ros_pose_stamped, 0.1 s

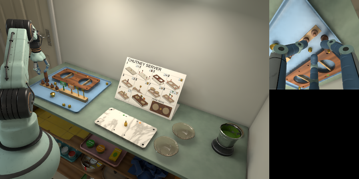R 446 461 120, 0 -1 -100, 94 34 -1, 33, tips 0 -25 147, 21 12 147, -21 12 146. Base. Camera -316 -653 831, 74 36 -56, 48 -88 7
pose: {position: {x: 0.4456, y: 0.4607, z: 0.1199}, orientation: {x: -0.576, y: -0.817, z: 0.003, w: 0.000}}
gripper: {position: 0.0329}
thumb: {thumb_x: 0.0000, thumb_y: -0.0245, thumb_z: 0.1469}
index: {index_x: 0.0211, index_y: 0.0123, index_z: 0.1465}
middle: {middle_x: -0.0210, middle_y: 0.0122, middle_z: 0.1464}
base: {forward: 0.0000, left: 0.0000, turn_left: 0.000}

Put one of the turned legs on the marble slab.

pose: {position: {x: 0.4478, y: 0.4608, z: 0.0829}, orientation: {x: -0.551, y: -0.835, z: 0.003, w: 0.000}}
gripper: {position: 0.0327}
thumb: {thumb_x: 0.0000, thumb_y: -0.0246, thumb_z: 0.1469}
index: {index_x: 0.0213, index_y: 0.0118, index_z: 0.1467}
middle: {middle_x: -0.0210, middle_y: 0.0118, middle_z: 0.1467}
base: {forward: -0.0001, left: -0.0002, turn_left: 0.000}
